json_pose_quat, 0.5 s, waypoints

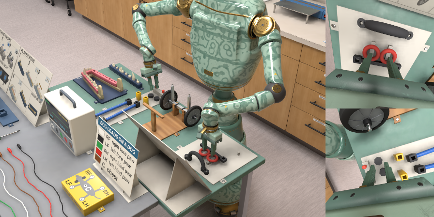R 293 -262 88, 5 25 -97, 98 -19 0, 26. L 467 274 51, 0 0 -100, -12 -99 0, 42. Base. Camera 1557 1097 1202, -58 -59 -56, -71 71 -2
{"right": {"position": [0.293, -0.262, 0.088], "rotation": [0.082, -0.764, -0.632, -0.102], "gripper": 0.026}, "left": {"position": [0.467, 0.274, 0.051], "rotation": [0.002, -0.998, 0.058, -0.002], "gripper": 0.042}, "base": [0.000, 0.000, 0.000]}

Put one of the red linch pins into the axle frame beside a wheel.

{"right": {"position": [0.237, -0.250, 0.083], "rotation": [0.053, -0.906, -0.401, -0.120]}}
